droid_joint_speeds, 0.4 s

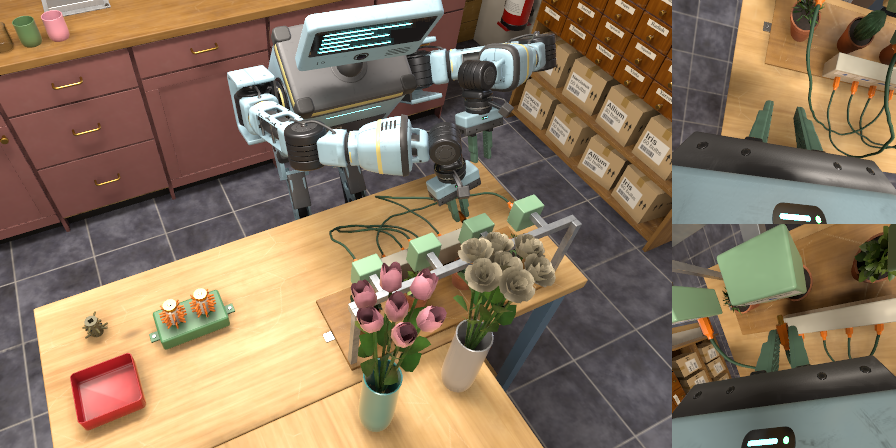R joints 141 -2 -89 59 -79 81 -120, 602 96 191, 24 25 -94, 7 -97 -24, 14. L joints 153 57 -90 127 -85 93 -107, 453 242 201, 42 3 -91, 5 -100 0, 30. Torso joints 343. Base. Camera 1289 -518 1172, -59 25 -76, 37 93 2

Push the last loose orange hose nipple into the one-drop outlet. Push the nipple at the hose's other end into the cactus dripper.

[0.00, 0.00, 0.00, -0.01, 0.00, 0.00, 0.00, 1.00, 0.04, 0.33, 0.09, 0.07, 0.05, 0.10, -0.24, 0.73, 0.000, 0.000, 0.000, 0.000]
